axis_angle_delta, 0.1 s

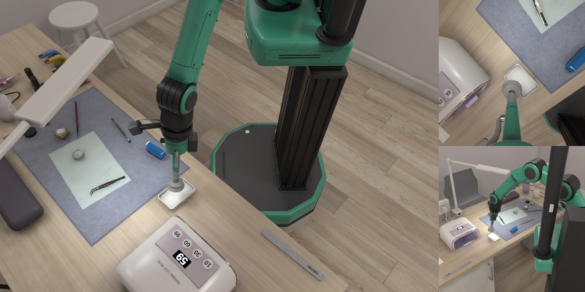R 344 473 73, 10 17 -98, 12 -98 -16, 40. Camera 237 925 812, -1 -62 -79, -100 1 0

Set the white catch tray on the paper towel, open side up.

position: 0.4 -2.0 -2.8; rotation: -0.81 0.48 -0.34 4.4
